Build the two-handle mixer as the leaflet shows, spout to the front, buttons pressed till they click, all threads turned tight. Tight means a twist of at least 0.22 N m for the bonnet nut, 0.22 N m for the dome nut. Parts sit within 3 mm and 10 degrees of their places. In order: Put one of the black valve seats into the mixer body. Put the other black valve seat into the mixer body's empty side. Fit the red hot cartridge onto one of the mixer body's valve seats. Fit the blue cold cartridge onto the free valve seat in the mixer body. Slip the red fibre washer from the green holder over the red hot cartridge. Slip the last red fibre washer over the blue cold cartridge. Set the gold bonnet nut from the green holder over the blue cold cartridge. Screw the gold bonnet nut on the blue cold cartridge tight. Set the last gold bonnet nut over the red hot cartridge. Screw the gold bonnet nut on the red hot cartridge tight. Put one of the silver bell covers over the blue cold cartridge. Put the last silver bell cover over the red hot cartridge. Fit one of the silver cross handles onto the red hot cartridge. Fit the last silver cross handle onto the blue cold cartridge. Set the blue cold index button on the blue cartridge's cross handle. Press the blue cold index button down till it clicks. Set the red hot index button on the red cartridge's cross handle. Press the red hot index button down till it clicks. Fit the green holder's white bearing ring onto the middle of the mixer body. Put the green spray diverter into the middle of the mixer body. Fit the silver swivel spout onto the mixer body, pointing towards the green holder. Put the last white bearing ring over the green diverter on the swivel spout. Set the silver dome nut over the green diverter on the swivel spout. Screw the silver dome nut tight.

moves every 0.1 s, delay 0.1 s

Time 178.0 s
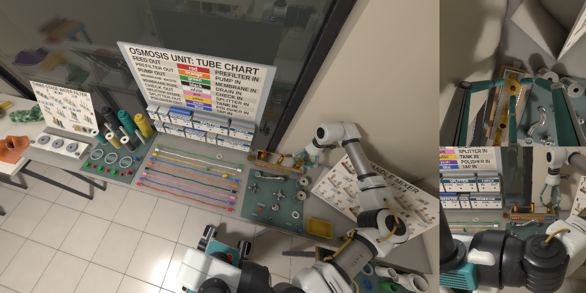C560 R611724354501600503447503415034t500478699i521512699m479512699e627657264

Rt500499500i501500500m499500500
Rt500505498i494496498m506496498
Rt500511497i488493496m513492496
hold
R498498499500504500500
R498498499500523501500e500498500
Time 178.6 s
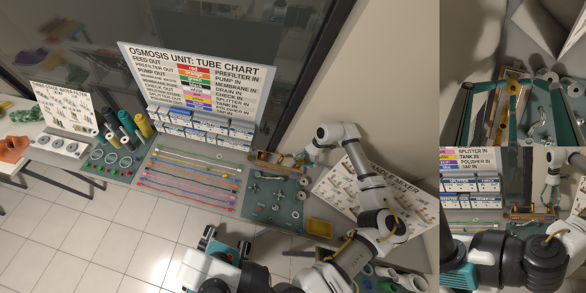C560 R611724354501600503447503415032t500479699i520511699m481512699e627657264

R498498499500546501500
R499498499500564501500
R498498499501571502500
R498498499501574502500
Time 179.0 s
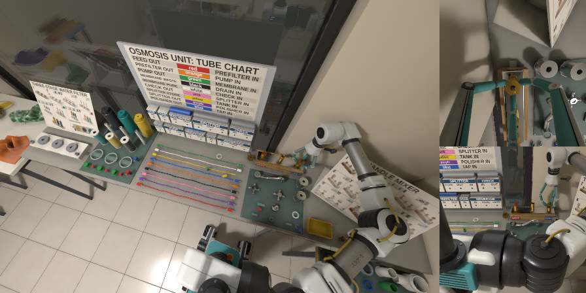C560 R611724353501600502409502459032t500479699i520511699m481512699e626656264

R498498499501575502500
R498498499500575502500
R498498499500575502500
R498498499501575502500
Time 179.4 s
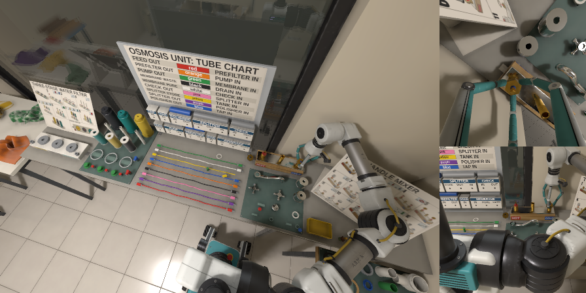C560 R611724353501600502405500530032t500479699i520511699m481512699e626657264

R498498499501571502500t500511497i486494496m513491495
R498498499501552501500t500510497i487495496m512491496
Ri488495497m511492496
Rt500509498
